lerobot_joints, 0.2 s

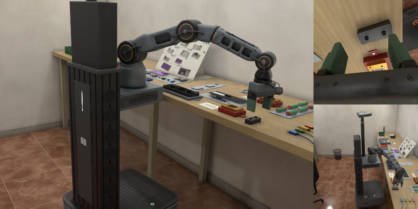R joints 73 62 50 0 68 -146, 239 -591 66, 0 0 -100, -96 29 0, 75. Torso joints 463. Base. Camera -894 -1142 422, 67 68 -29, 72 -69 4
{"j1.pos": 73.1, "j2.pos": 61.6, "j3.pos": 50.2, "j4.pos": -0.2, "j5.pos": 68.5, "j6.pos": -146.4, "grip.pos": 80, "t1.pos": 463.4, "forward.pos": 0.0, "left.pos": 0.0, "turn_left.pos": 0.0}

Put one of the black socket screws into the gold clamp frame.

{"j1.pos": 73.0, "j2.pos": 61.5, "j3.pos": 51.7, "j4.pos": -0.2, "j5.pos": 67.0, "j6.pos": -151.2, "grip.pos": 37, "t1.pos": 463.4, "forward.pos": 0.0, "left.pos": 0.0, "turn_left.pos": 0.0}
